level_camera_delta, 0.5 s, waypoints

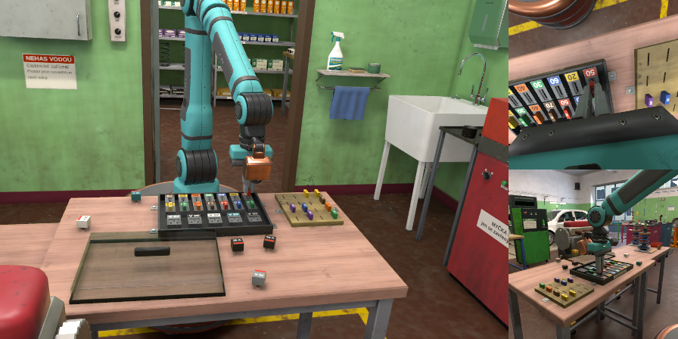R 17 477 1095, 0 100 0, 98 0 21, 7. Camera 532, 2 36 93, 100 -7 0

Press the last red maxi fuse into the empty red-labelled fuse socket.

R500518500500501500493
